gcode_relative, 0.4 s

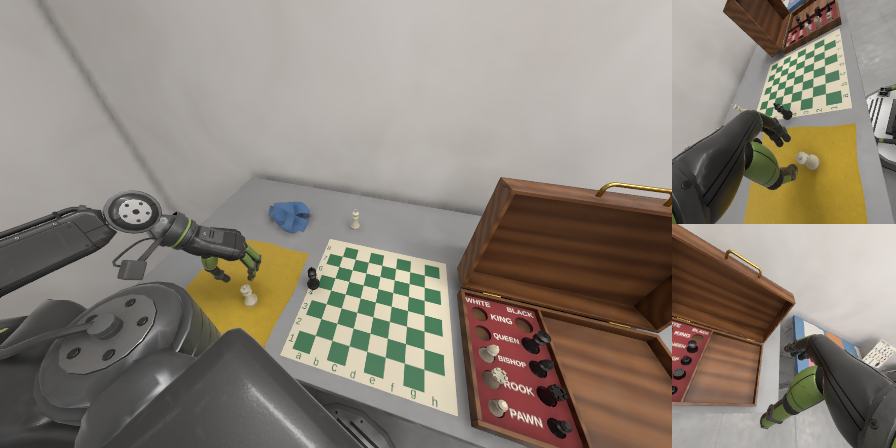R 408 -395 351, 0 0 -100, 100 0 0, 96, tips 15 -12 123, 21 106 124, 4 106 125, -13 107 122, -28 104 102. L 181 397 115, 1 0 -100, -78 62 -1, 36, tips 15 -22 124, 23 -72 126, 6 -72 125, -10 -40 66, -22 -39 59. Base. Head 37 43. Camera 84 50 540, 58 44 -68, 60 -80 0

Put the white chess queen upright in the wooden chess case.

T1 G91 G1 X0.7 Y0.0 Z-0.2
T2 G91 G1 X-1.5 Y1.4 Z-24.4 A0.0 B0.0 C0.0 S35.8
